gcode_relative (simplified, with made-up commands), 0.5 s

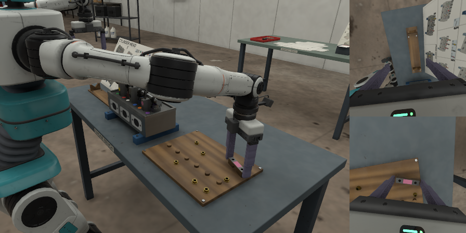R 441 -538 22, 0 0 -100, -45 -89 0, 90. L 443 324 215, 0 0 -100, 99 -15 0, 128. Base. Camera -178 -865 504, 65 63 -43, 70 -71 1

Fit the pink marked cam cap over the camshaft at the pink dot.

T1 G91 G1 X0.2 Y1.6 Z13.8 A0.0 B0.1 C-0.3 S68.9
